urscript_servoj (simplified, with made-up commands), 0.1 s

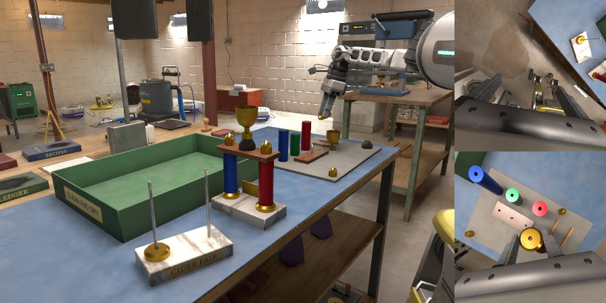R joints 114 111 -103 65 -89 86 123, 210 -718 1008, 26 4 -96, 19 -98 1, 46. L joints 138 54 -108 95 -61 109 -139, 395 289 1262, 0 0 -100, 0 -100 0, 110. Torso joints 476. Base. Camera 316 516 1245, 19 -93 -30, -98 -19 -3
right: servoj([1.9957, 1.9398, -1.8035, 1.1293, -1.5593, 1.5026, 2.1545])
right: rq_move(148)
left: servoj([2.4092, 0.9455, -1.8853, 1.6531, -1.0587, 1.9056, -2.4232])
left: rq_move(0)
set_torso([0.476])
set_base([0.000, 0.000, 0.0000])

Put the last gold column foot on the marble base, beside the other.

right: servoj([1.9508, 1.8246, -1.7871, 1.2282, -1.6151, 1.6252, 2.0530])
right: rq_move(171)
set_base([0.000, 0.000, 0.0003])
